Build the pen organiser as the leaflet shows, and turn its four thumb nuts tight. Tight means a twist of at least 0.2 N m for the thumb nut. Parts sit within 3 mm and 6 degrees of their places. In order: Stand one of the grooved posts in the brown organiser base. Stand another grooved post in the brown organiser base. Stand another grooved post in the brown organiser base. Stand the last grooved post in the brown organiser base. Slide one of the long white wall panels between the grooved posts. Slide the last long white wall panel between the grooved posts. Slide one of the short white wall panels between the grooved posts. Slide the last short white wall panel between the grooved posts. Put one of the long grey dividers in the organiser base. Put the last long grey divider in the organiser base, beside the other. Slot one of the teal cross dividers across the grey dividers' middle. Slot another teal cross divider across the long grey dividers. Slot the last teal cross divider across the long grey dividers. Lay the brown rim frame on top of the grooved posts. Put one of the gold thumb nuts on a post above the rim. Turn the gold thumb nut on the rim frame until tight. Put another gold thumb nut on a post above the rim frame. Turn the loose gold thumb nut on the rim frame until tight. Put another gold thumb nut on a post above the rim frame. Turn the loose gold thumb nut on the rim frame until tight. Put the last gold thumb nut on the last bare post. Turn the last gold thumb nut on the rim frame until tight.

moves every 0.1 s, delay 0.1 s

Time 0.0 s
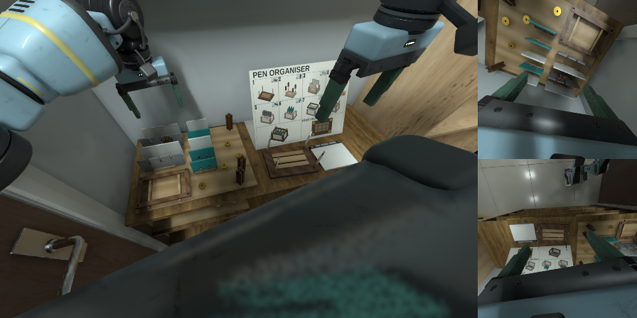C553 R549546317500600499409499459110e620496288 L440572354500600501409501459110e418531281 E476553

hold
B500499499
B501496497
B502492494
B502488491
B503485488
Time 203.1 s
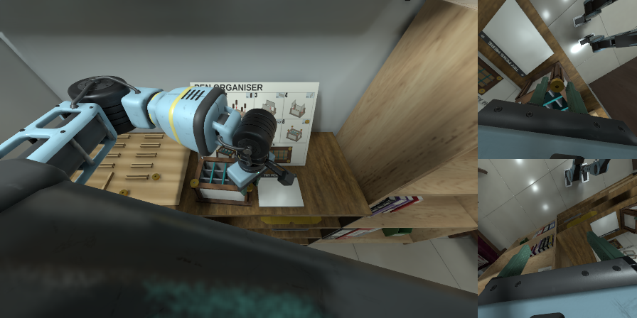C553 R589546266499600499403499526110e627496199 L506605308500600501431501428035e431550326 E515553

L500499500500447500500
L500500500501447500500e499502500
L500500500501447500500
L500500500500447500500
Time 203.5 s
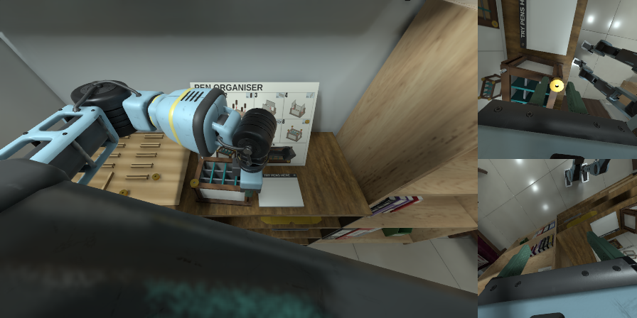C553 R589546266499600499403499526110e627496199 L506605308500600501504501400035e431552326 E515553

L500500500500447500500
L500500501500447500500
L500500500500447500500
L500500500500447500500e500504500
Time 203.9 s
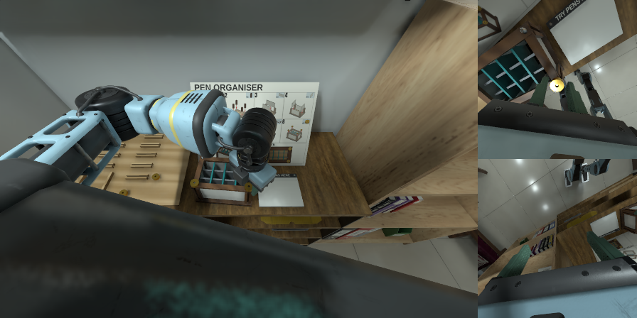C553 R589546266499600499403499526110e627496199 L506605308500600500575500434035e431554325 E515553

L500499500500447500500
L500499500500447500500
L500499500500447500500
L500500500500447500500
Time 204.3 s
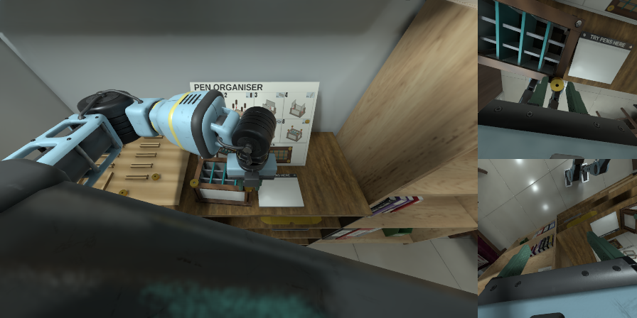C553 R589545266499600499403499526110e627496199 L506604308501600500600499509035e430556325 E515553

L500500500500448500500
L500500500500458500500
L500501500500470501485e501501500
L501500500500482500500
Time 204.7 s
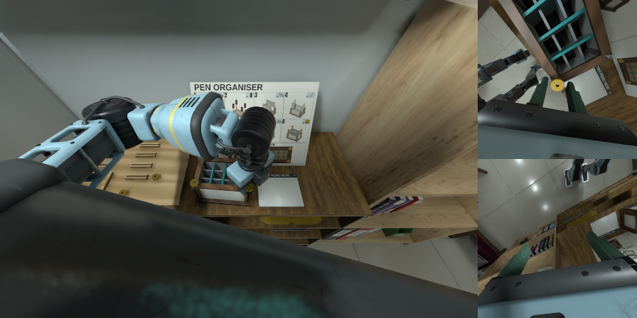C553 R589545266499600499403499526110e627496199 L505605308501600500571499571033e430560324 E515553

L501500500500491500500
hold
hold
L500500500500523500496
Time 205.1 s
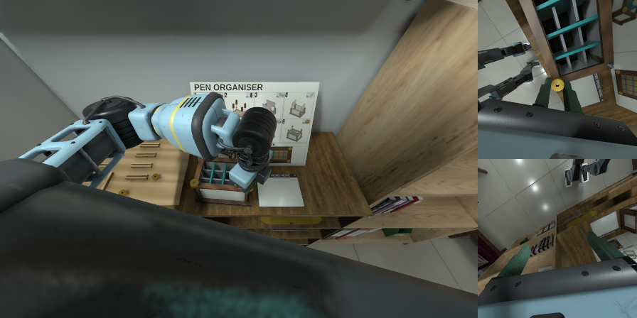C553 R589545266499600499403499526110e627496199 L506605308500600500561499579024e431560324 E515553

L500500500500546500500
L500500500500553500500
L500500501500554500500
L500500501500554500500
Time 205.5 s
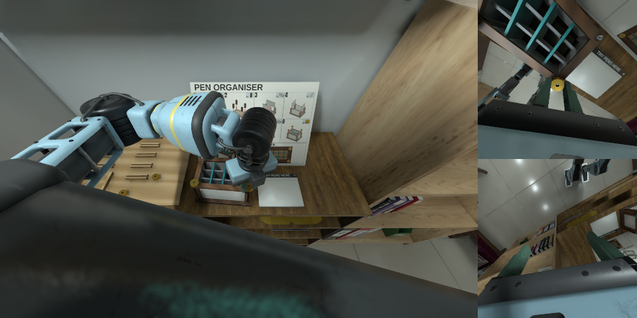C553 R589545266499600499403499526110e627496199 L506605308500600501596500526024e431558325 E515553

L500500501500554500500
L500500501500554500500e500490502
L501500501500554500500
L501500501500554500500
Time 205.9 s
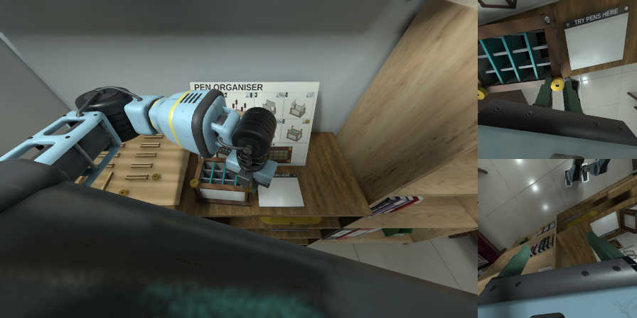C553 R589545266499600499403499526110e627496199 L505605308500600501585500447024e431555325 E515553

L501500501500554500500
L501500501500554499500
L501500500500554499500
L501500500500553500500
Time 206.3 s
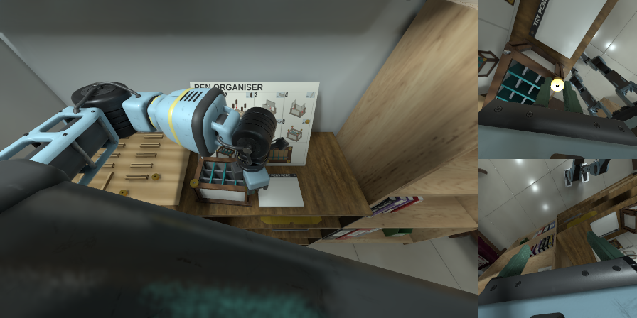C553 R589545266499600499403499526110e627496199 L505605308500600501519501402024e430552326 E515553

L501500500500553500500
L501500500500554500500e500492501
L501500500500554500500
L501500500500554500500
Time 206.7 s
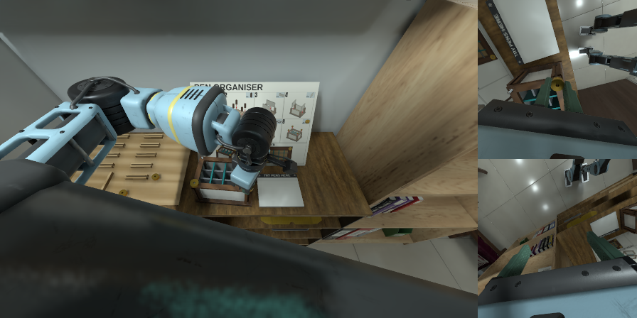C553 R589545266499600499403499526110e627496199 L505605308500600501441501419024e431550326 E515553

L501500500500554500500
L501500500500554500500
L501500500500554500500
L500500500500554500500
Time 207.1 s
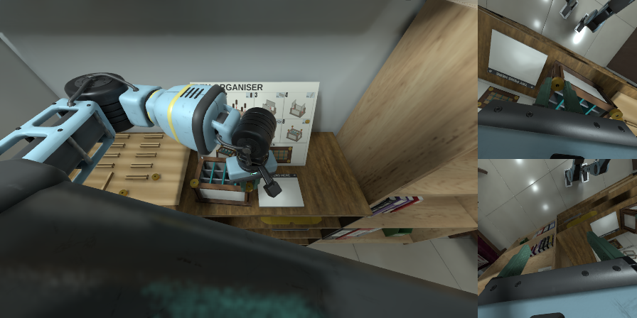C553 R589545266499600499403499526110e627496199 L506605308501600501401501488024e431548326 E515553

L500500500500554500500
L500500500500554500500e500493500
L500500500500554500500
L500500500500554500500
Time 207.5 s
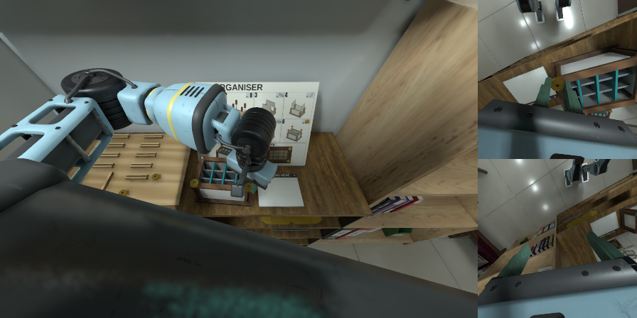C553 R589545266499600499403499526110e627496199 L506605308501600501424500565024e430546326 E515553

L500500500500552500500
L500500500500542500500
L500500500500530500511
L500500500500515500500
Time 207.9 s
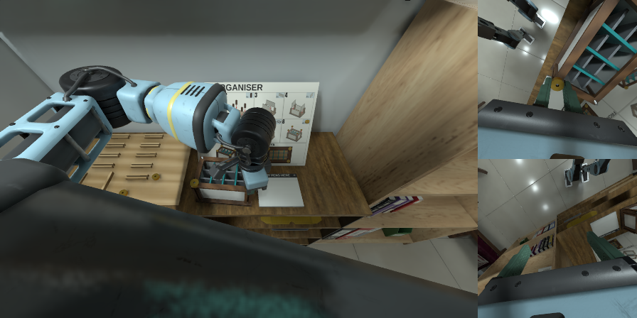C553 R589546266499600499403499526110e627496199 L506605308501600501483500599024e431545326 E515553

L500500500500498500500
L500500500500475500500
L500500500500456500500
L500500500500449500500e500501500
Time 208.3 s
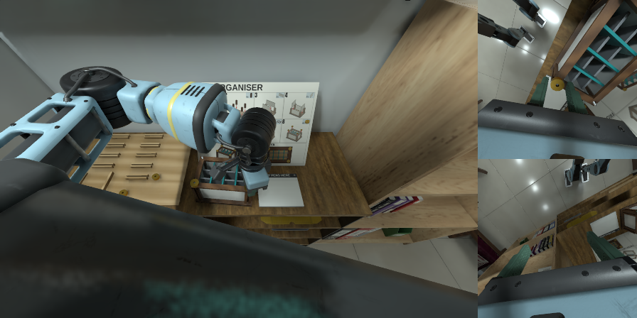C553 R589546266499600499403499526110e627496199 L506605308501600501466500594035e431545326 E515553

L500500500500447500500
L500500500500447500500
L500500500500447500500
L500500500500447500500
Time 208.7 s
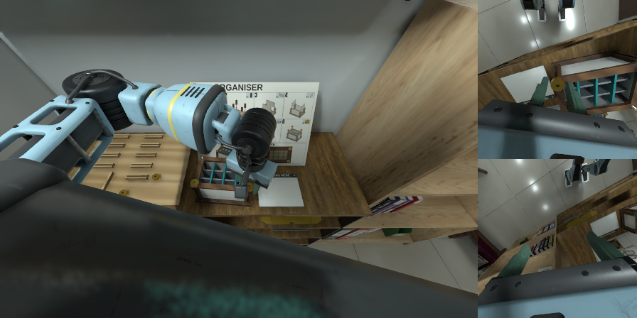C553 R589546266499600499403499526110e627496199 L506605308501600501409500541035e431547326 E515553

L500500500500447500500e500502500
L500500500500447500500
L500500500500447500500
L500500500500446500500
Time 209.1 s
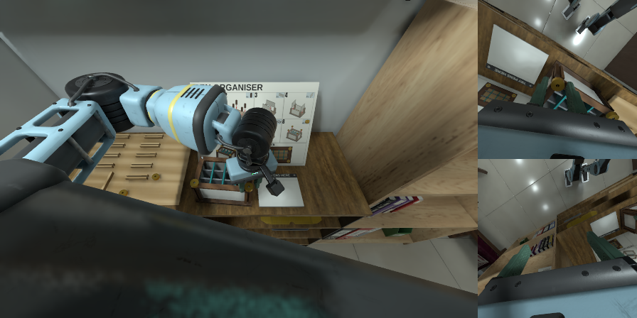C553 R589546266499600499403499526110e627496199 L506605308500600501408501462035e431548326 E515553

L500500500500446500500
L500500500500447500500e499503500
L500500500500447499500
L500500500500447500500
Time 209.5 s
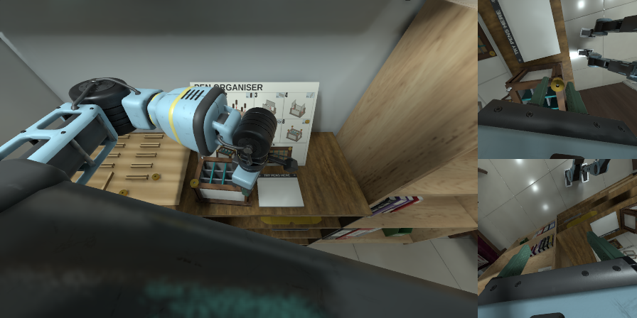C553 R589545266499600499403499526110e627496199 L506605308500600501464501407035e431550326 E515553

L500500500500447500500
L500500500500447500500
L500500500500447500500e500503500
L500500500500447500500
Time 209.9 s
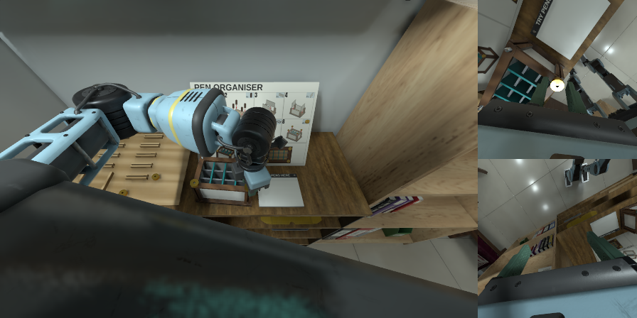C553 R589545266499600499403499526110e627496199 L506605308500600500543500410035e430553325 E515553

L500500500500447500500
L500500500500447500500
L500500500500447500500
L500500499500447500500
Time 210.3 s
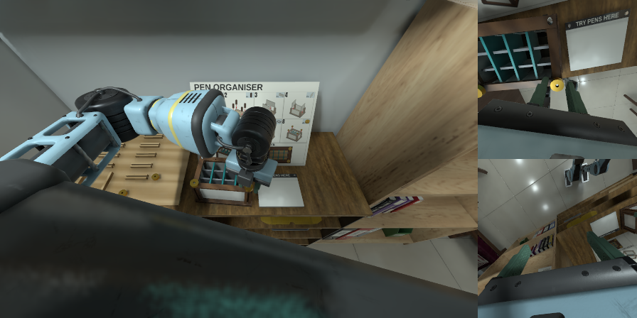C553 R589545266499600499403499526110e627496199 L506605308501600500595499469035e430555325 E515553

L500500500500447500500
L500501500500447501500e501504499
L500500500500448500500
L500500500500458500500
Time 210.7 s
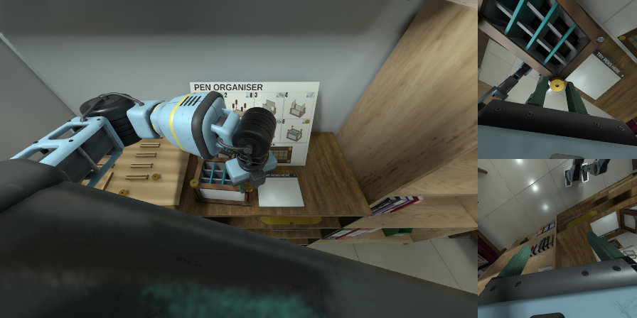C553 R589545266499600499403499526110e627496199 L506605308500600501588499548035e431558325 E515553

L500500500500470500486
L500500500500482500500
L500500500500492500500
L500500500500497500500
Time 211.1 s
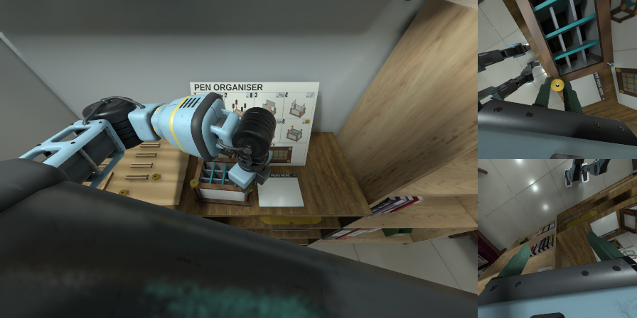C553 R589545266499600499403499526110e627496199 L506605308501600501562499578024e431560324 E515553

hold
L500500500500500500496
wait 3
L500500500500523500500
L500500500500546500500
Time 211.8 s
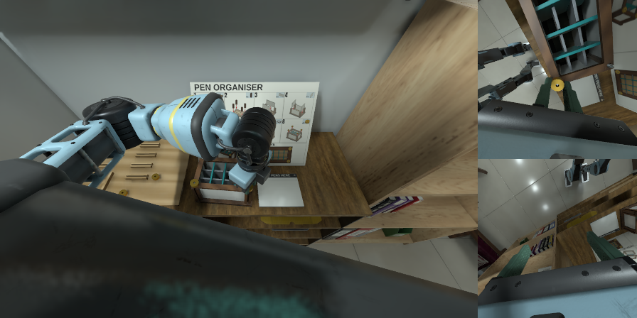C553 R589545266499600499403499526110e627496199 L506605308501600501565499576024e431560324 E515553

L500500500500553500500
L500500500500554500500
L500500500500554500500e500490502
L500500500500554500500
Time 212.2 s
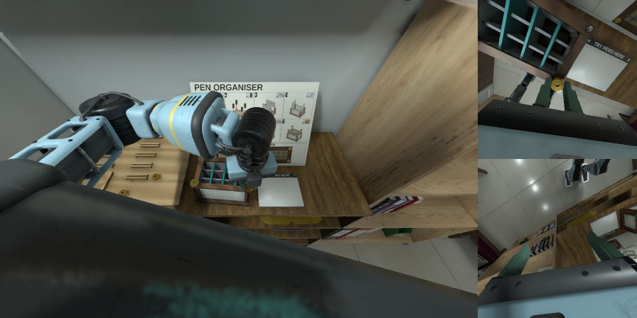C553 R589545266499600499403499526110e627496199 L506605308501600501600499506024e430558325 E515553

L500500500500554500500
L500500500500554500500
L500500500500554500500
L500500500500554500500
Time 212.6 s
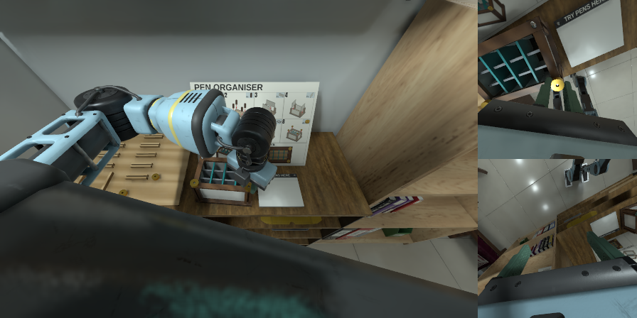C553 R589545266499600499403499526110e627496199 L506605308501600500572500431024e430554325 E515553

L501500500500554500500
L501500500500554500500e501492501
L501500500500554500500
L501500500500554500500
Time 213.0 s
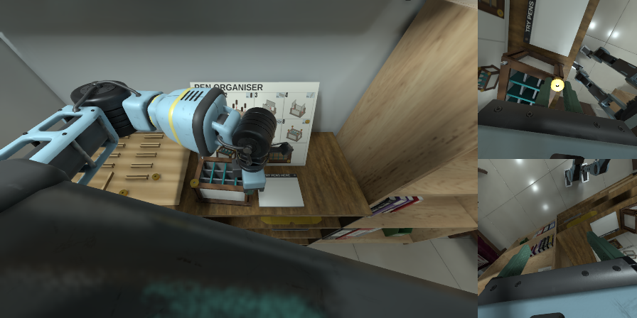C553 R589545266499600499403499526110e627496199 L506605308500600501498501400024e431552326 E515553

L500500500500554500500
L500500500500554500500
L500500500500554500500
L501500500500554500500
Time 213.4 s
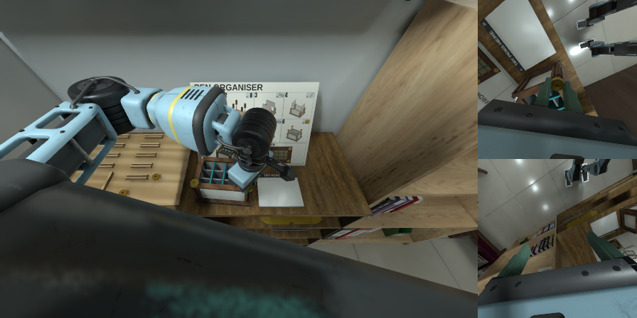C553 R589546266499600499403499526110e627496199 L506605308500600501426501433024e431550326 E515553

L501500500500554500500e500493501
L500500500500553500500
L500500500500554500500
L500500500500554500500
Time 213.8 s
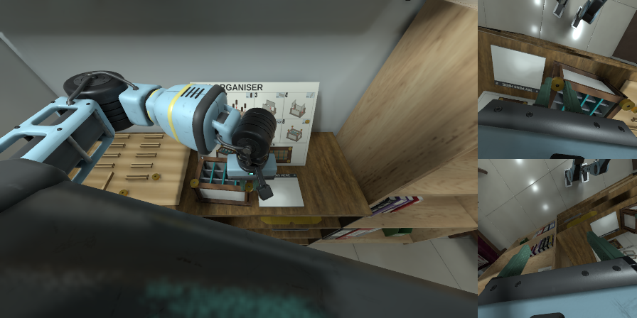C553 R589545266499600499403499526110e627496199 L506605308501600501400500509024e431547326 E515553

L500500500500554500500
L500500500500554500500
L500500500500554500500
L500500500500552500500e502494500
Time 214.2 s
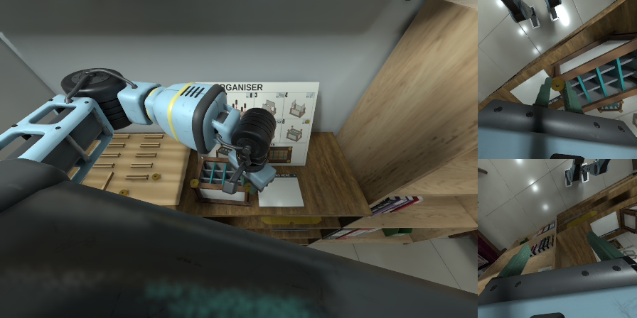C553 R589545266499600499403499526110e627496199 L506605308501600501439500579024e431546326 E515553

L500500500500542500500
L500500500500530500511
hold
L500500500500498500500
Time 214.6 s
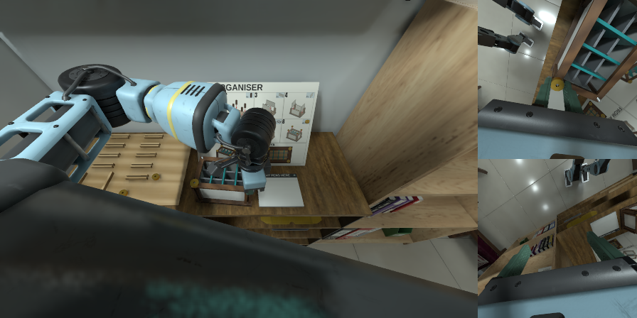C553 R589546266499600499403499526110e627496199 L506605308501600501490499600032e431545326 E515553

L500500500500476500500
L500500500500457500500
L500500500500448500500
L500500500500447500500e500502500
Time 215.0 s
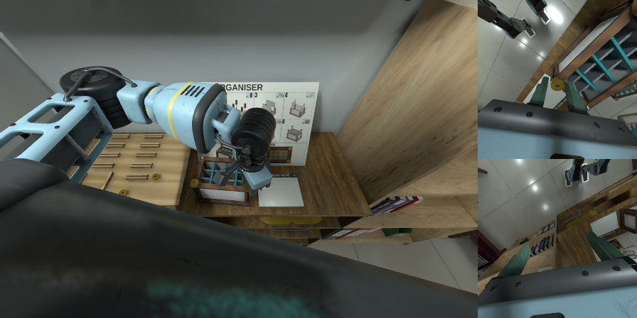C553 R589546266499600499403499526110e627496199 L506605308501600501448500586035e431545326 E515553

L500500500500447500500
L500500500500447500500
L500501500500447500500
L500500500500447500500
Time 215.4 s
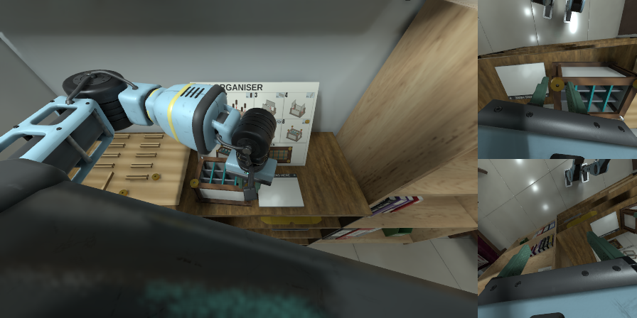C553 R589545266499600499403499526110e627496199 L506605308501600501402500522035e431547326 E515553

L500500500500447500500e500502500
L500500500500447500500
L500500500500446500500
L500500500500447499500
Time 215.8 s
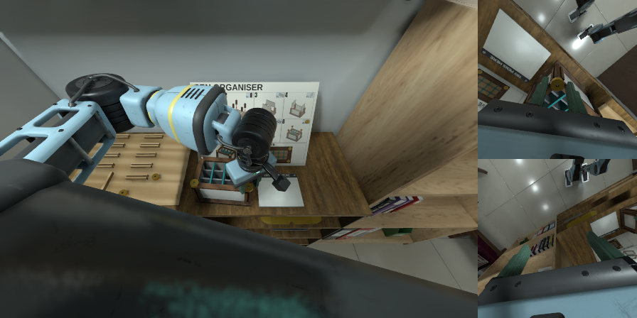C553 R589545266499600499403499526110e627496199 L506605308500600501417501444035e431548326 E515553

L500500500500447499500
L500500500500447500500e500503500
L500500500500447500500
L500500500500447500500
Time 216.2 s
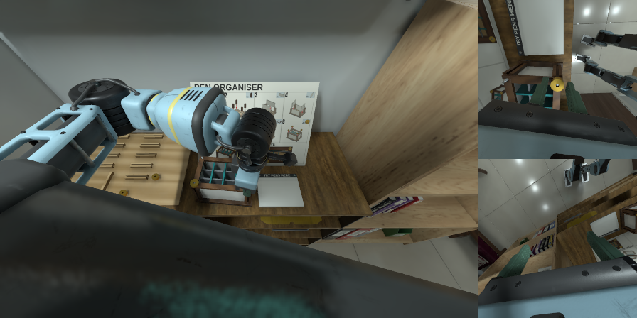C553 R589545266499600499403499526110e627496199 L506605308501600501484501401035e430551326 E515553

L500500500500447500500
L500500500500447500500
L500500500500447500500
L500500500500447500500e501503499
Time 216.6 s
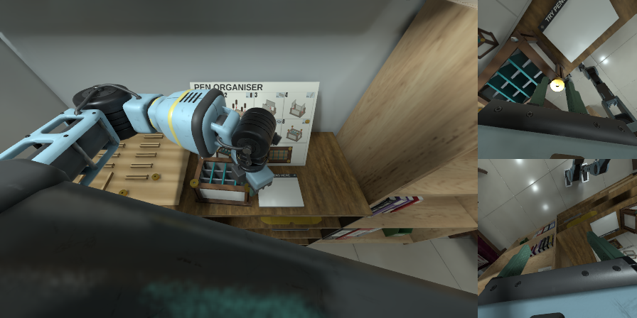C553 R589545266499600499403499526110e627496199 L505605308501600501560500420035e430553325 E515553

L500500500500447500500
L500500500500446500500
L500501500500446500500
L501500500500447500500
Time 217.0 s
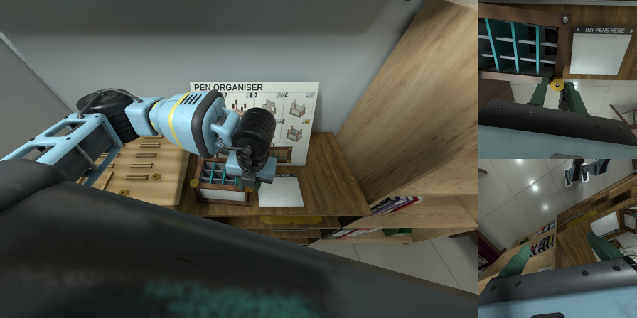C553 R589545266499600499403499526110e627496199 L506605308501600501599500490035e430556325 E515553

L500500500500447500500e501505499
L500500500500449500500
L500500500500458500500
L500500500500470500479
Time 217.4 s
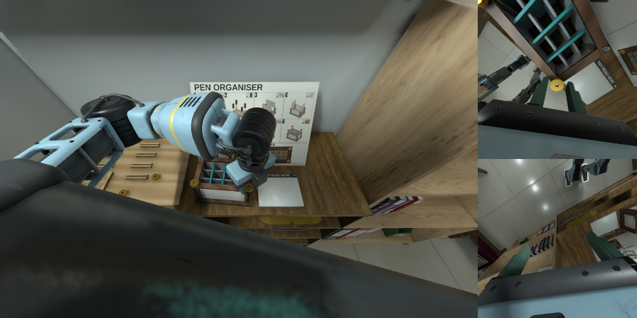C553 R589545266499600499403499526110e627496199 L506605308501600501578499562035e430559324 E515553

L500500500500482500500
L500500500500492500500
L501500500500497500500
hold
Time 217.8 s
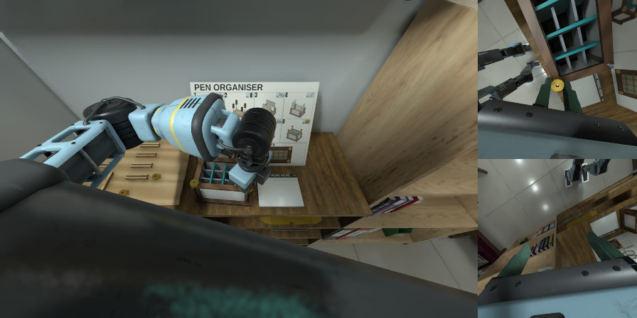C553 R589545266499600499403499526110e627496199 L506605308500600501561499579023e431560324 E515553

hold
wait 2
L500500500500522500500
L500500500500543500500
L500500500500550500500
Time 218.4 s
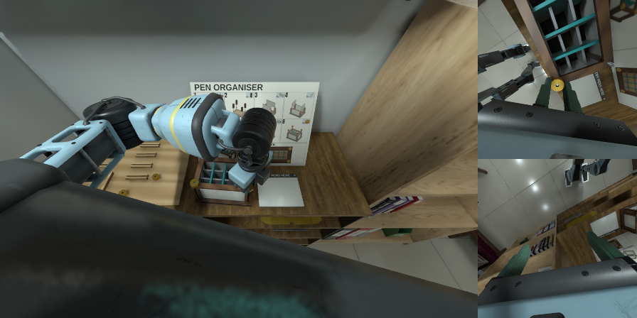C553 R589545266499600499403499526110e627496199 L506605308500600501571499571023e431560324 E515553

L500500500500550500500e500490502
L500500500500550500500
L500500500500550500500
L500500500500550500500
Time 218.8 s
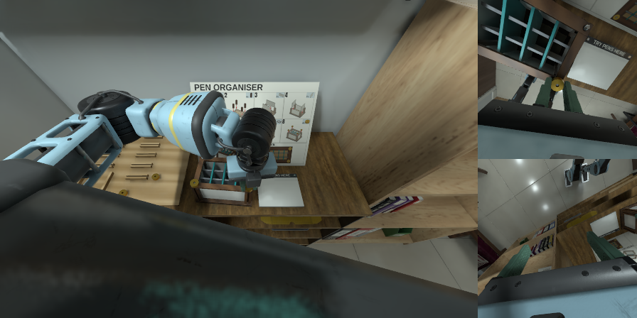C553 R589545266499600499403499526110e627496199 L506605308501600501600499502023e430556325 E515553

L500500500500550500500
L500500500500550500500
L500500500500550500500
L500500500500550500500
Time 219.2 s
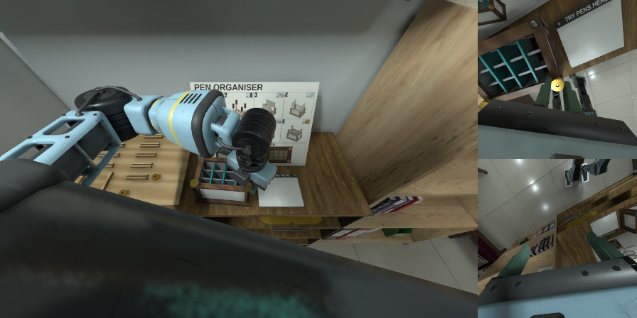C553 R589545266499600499403499526110e627496199 L506605308501600501574500432023e430554325 E515553

L500500500500550500500e501492501
L500500500500550500500
L500500500500550500500
L500500500500550500500
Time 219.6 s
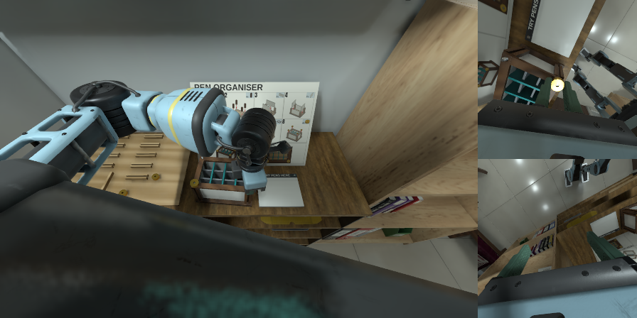C553 R589545266499600499403499526110e627496199 L506605308501600501506501400023e430551326 E515553

L500500500500549500500
L500500500500540500500
L500500500500530500500
L500500500500527500500
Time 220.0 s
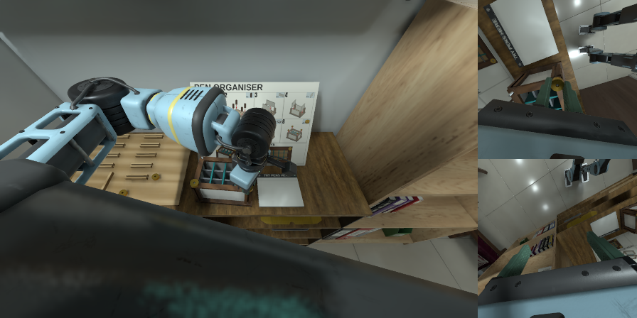C553 R589545266499600499403499526110e627496199 L506605308501600501441501419023e430550326 E515553

L500500500500526500500
L500500500500522500500
L500500500500516500500e501495501
L500500500500509500500
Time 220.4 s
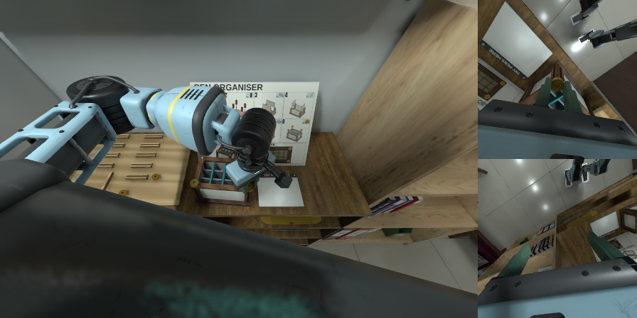C553 R589545266499600499403499526110e627496199 L506605308501600501415501447023e430549326 E515553

hold
hold
hold
L500500500500501500515
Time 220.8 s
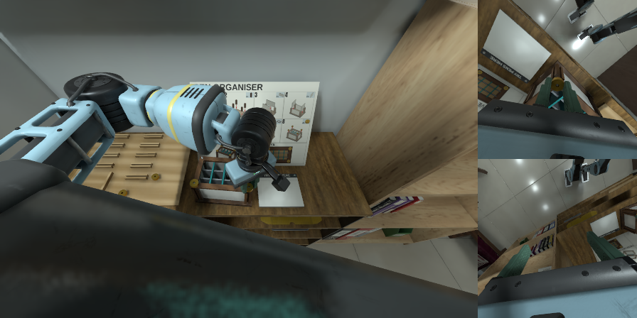C553 R589545266499600499403499526110e627496199 L505605308501600501412501453023e430548326 E515553

hold
hold
hold
L500497500
L500491500
